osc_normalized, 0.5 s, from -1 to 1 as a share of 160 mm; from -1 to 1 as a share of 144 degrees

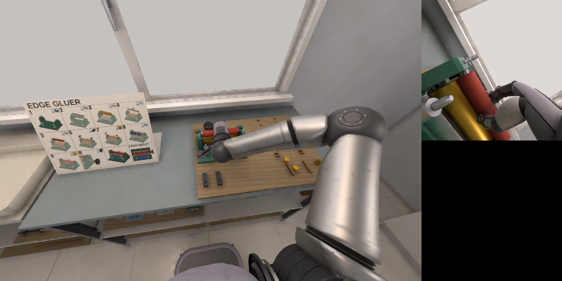R 559 -118 885, 53 -25 -81, 84 -1 55, 25, tips 13 19 105, 20 57 106, 6 57 106, -8 36 47. Base. Head -8 49. Camera 128 -13 1330, 65 -10 -75, -15 -99 0

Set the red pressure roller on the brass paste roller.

[0.000, 0.000, 0.000, 0.000, 0.000, 0.000, 0.06, 0.000, -0.057, 0.002, 0.001, 0.056, 0.002, 0.001, 0.048, 0.003, 0.000, -0.007, 0.025, 0.000, 0.000, 0.000, 0.000, 0.000]
